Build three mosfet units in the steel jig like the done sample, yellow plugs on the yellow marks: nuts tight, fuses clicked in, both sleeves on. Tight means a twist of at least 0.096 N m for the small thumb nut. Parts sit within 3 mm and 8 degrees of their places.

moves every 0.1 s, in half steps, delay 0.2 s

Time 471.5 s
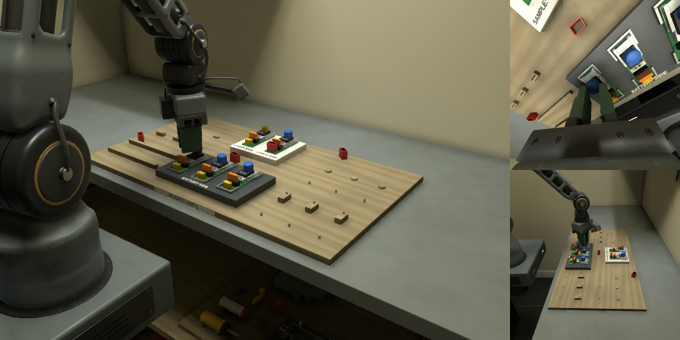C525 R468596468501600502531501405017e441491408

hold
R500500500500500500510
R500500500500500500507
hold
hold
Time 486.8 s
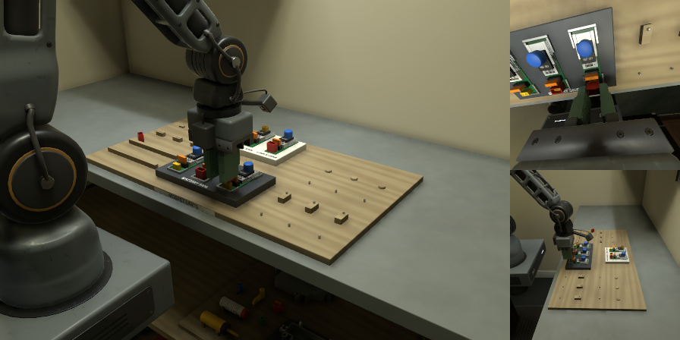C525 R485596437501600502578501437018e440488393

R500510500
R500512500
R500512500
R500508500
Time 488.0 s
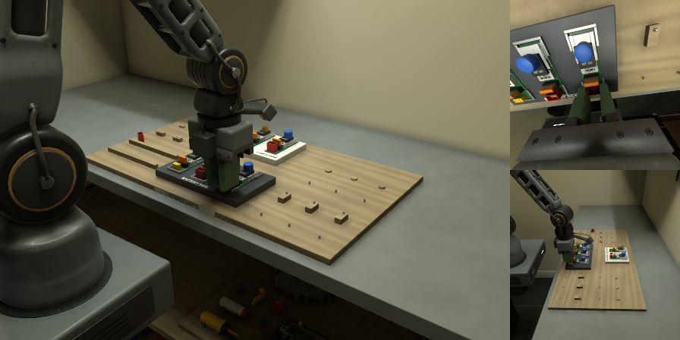C525 R485599437501600502578501437018e442488395

hold
hold
hold
R500478500
R500460502
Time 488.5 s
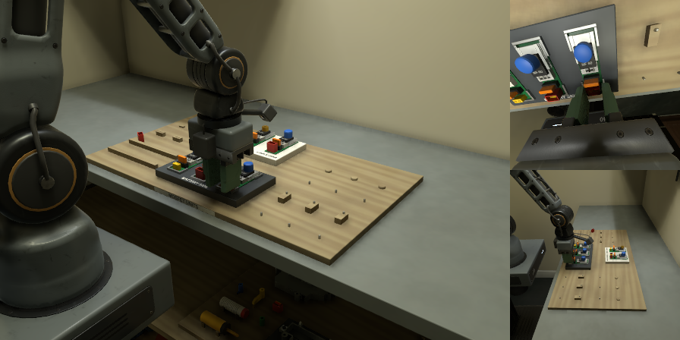C525 R485599437501600502578501437024e442488396

R489470512500502500500
R479490530500504500503
R459500557500506500500
R439500581500510500500
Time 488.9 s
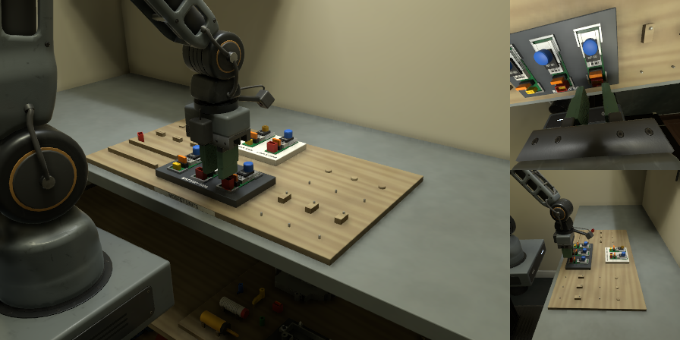C525 R483593440501600502577500436024e438488393

R429500593500512500500
R425502598500514500500
R423502598500518502500
R423500598502522502500
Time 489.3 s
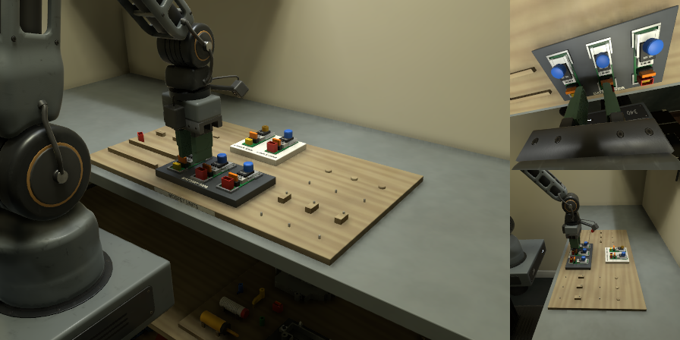C525 R468594459502600501571500430027e438489401

R425500598502524500500
R425500598502526500500
R425500598502528502500
R428504597500530502500
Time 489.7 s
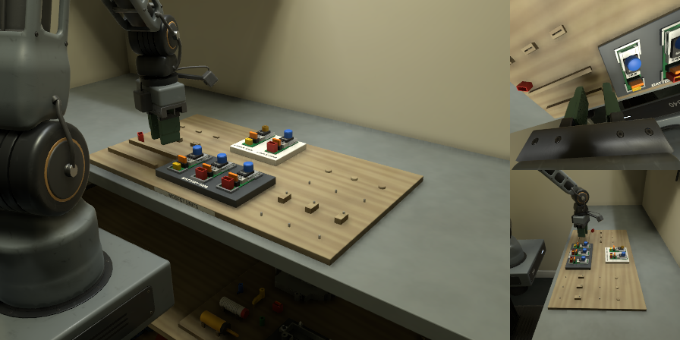C525 R451593481501600501557500418027e436493414

R434516588500530500500
R443530576502526500500
R460528553502520502500
R477520532502512502500
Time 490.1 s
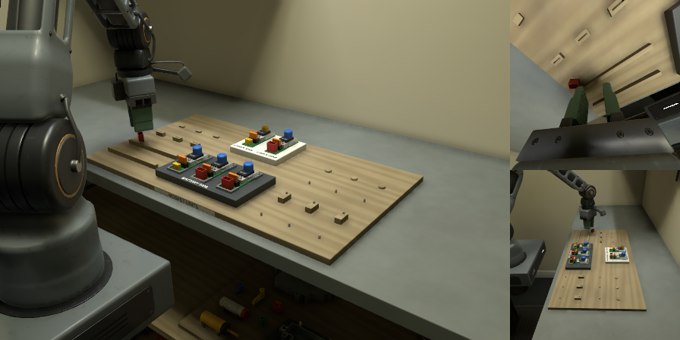C525 R435597500501600501538500408027e432500429

R490510516502506500500
hold
hold
hold
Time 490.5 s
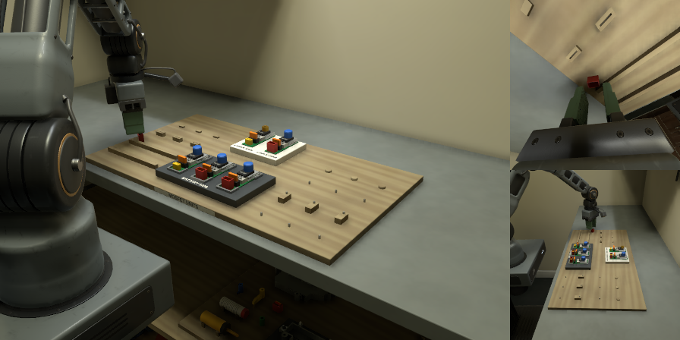C525 R432600504500600501533501406027e431503433

hold
R500504500
R500510500
R500514500
R502514500
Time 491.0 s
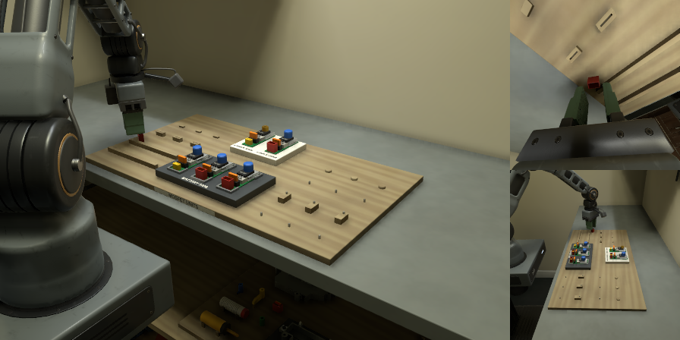C525 R432601504500600501533501406027e431504433

R502510500
R500506500
hold
hold
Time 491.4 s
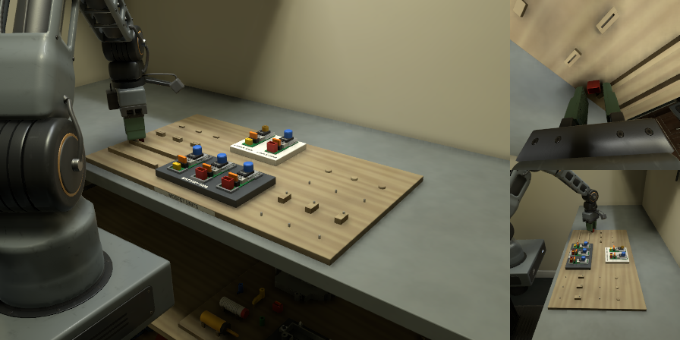C525 R432603504500600501533501406027e431504434

R500500498500500500495
hold
R500500500500500500495
hold
R500500500500500500495
hold
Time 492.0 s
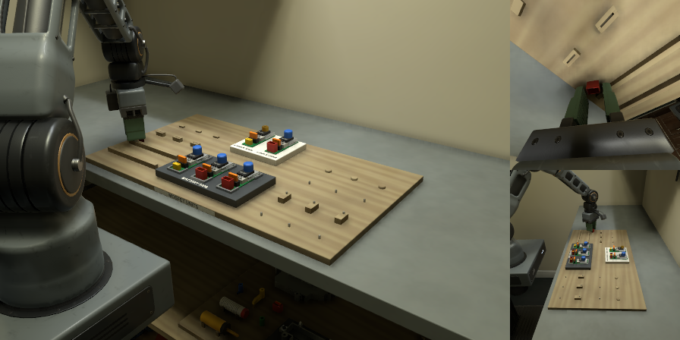C525 R432603504500600501533501406022e431504434

R500498500500500500495
hold
hold
R500500500500500500495
hold
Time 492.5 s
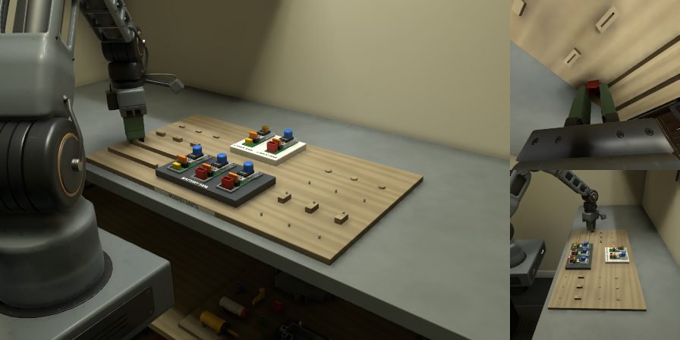C525 R432603504500600501533501406018e431504434

R500500500500500500495
hold
R502500500500500500504
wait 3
R500480500
R501456496
R507444485500494500500
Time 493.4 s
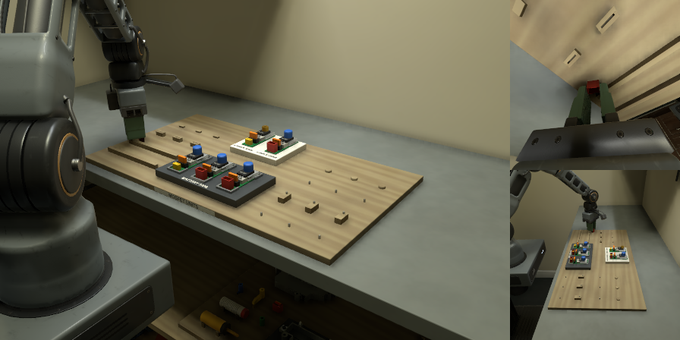C525 R432602504500600501533501406018e431504433

R517446469500488500500
R534466440500476500500
R547488416500466500500
R556498404498464500500
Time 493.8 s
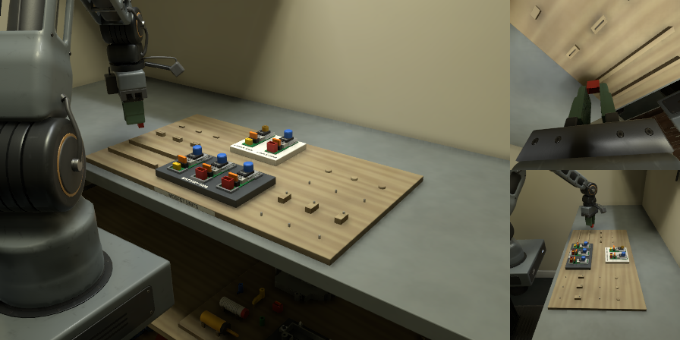C525 R435591499500600502539502408018e433497423

R559500398498464500500
R559502396498466500500
R557500400498468500500
R551500409498474500500
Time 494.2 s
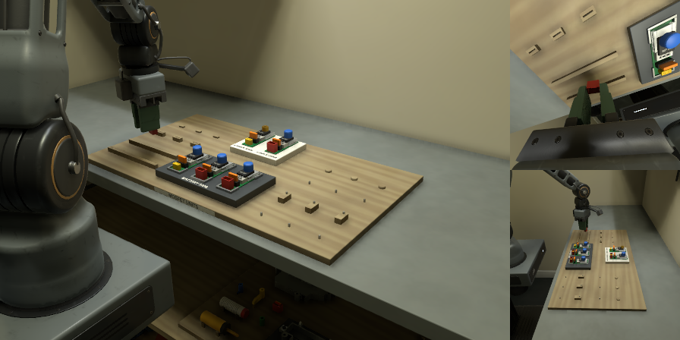C525 R448591478500600502563501422018e435490407

R544502421500480498500
R532506446500486498500
R519512467498492500500
R509516486498496500500
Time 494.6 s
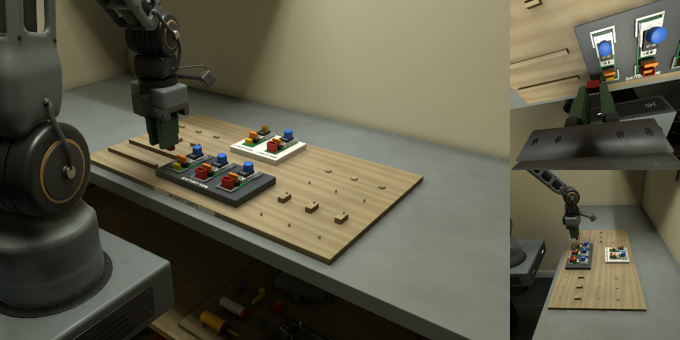C525 R459591459500600502576501435018e435488396

R503514495
R502508500
hold
hold
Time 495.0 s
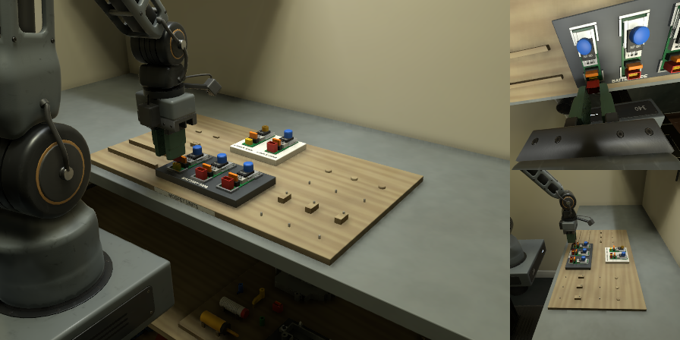C525 R461594456501600501578500437018e435488397

hold
hold
R498504500
R498508498
R500510498
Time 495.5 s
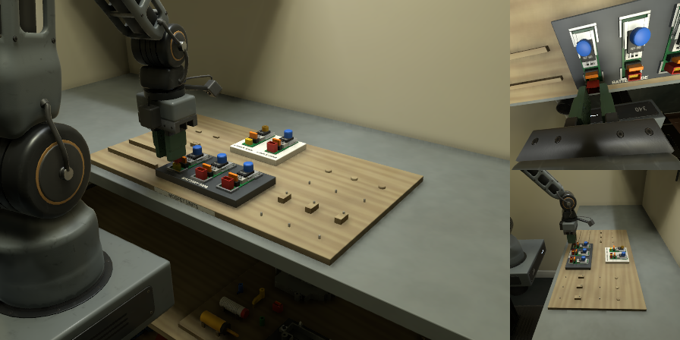C525 R461594456501600501578500437018e436488397

R500508500
R500510500
R500512500
R500512500
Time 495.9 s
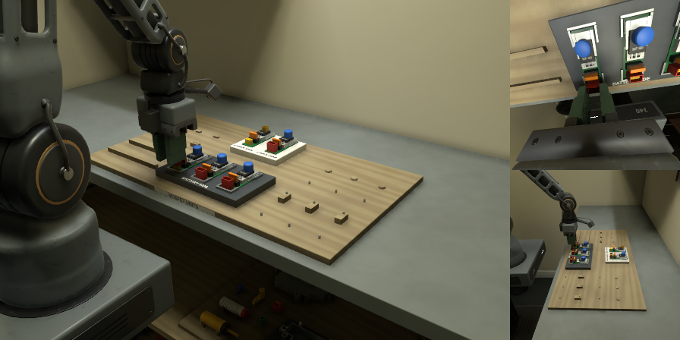C525 R460596456501600501578500437018e436488399

R500508500
R500504500
hold
hold
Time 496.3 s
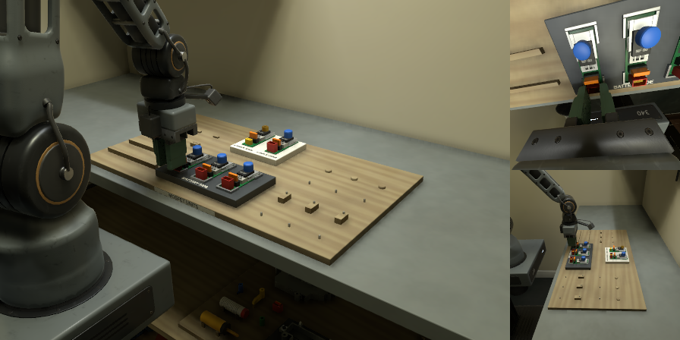C525 R460598456501600501578500437018e437489400

R500502500500500500510
R500502500500500500506
hold
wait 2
R500498500
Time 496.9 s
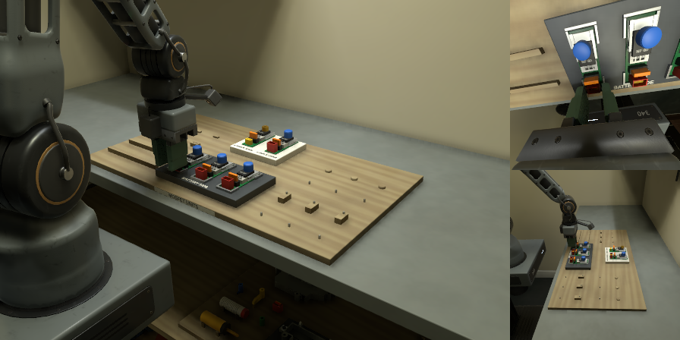C525 R460598456501600501578500437028e437489400

hold
hold
hold
hold
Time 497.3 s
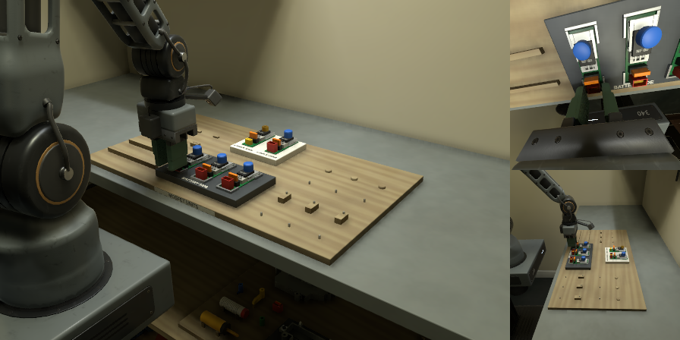C525 R460598456501600501578500437024e437489400

hold
R500480500
R502456498
R510442490
R518436483500500500521
R520434482
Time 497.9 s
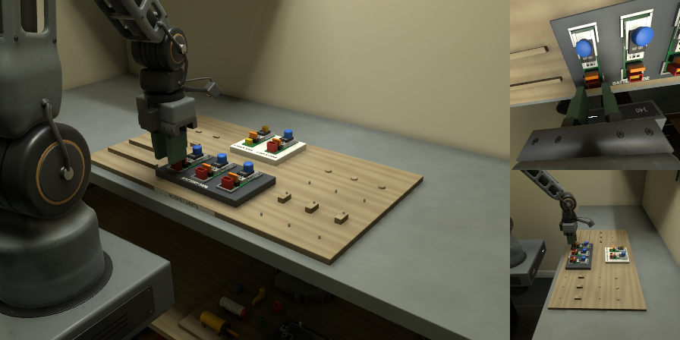C525 R461592456501600502578500437024e434487394

R518440483
R512464490
hold
hold
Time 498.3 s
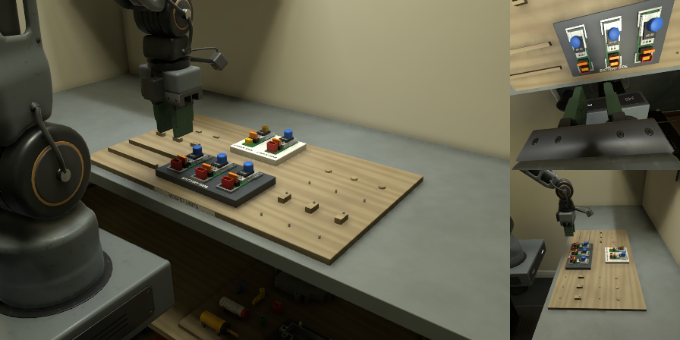C525 R465578452501600502578501437039e431487385

hold
hold
hold
hold
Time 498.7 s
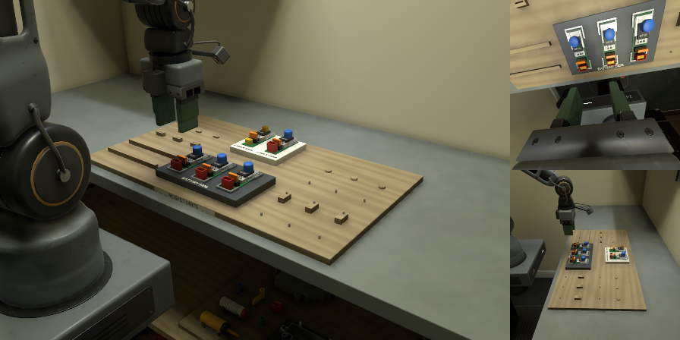C525 R465578452501600502578500437045e431487385

hold
hold
hold
hold
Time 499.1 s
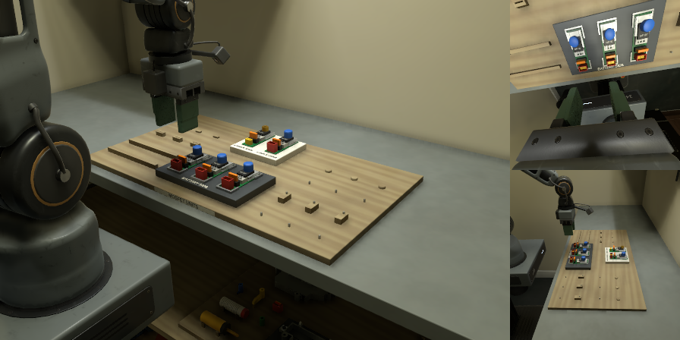C525 R465578452501600502578500437045e431487385

hold
hold
hold
hold
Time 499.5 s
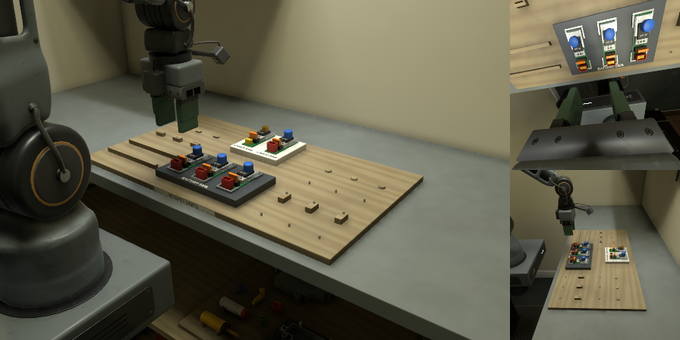C525 R465578452501600502578500437045e431487385

done
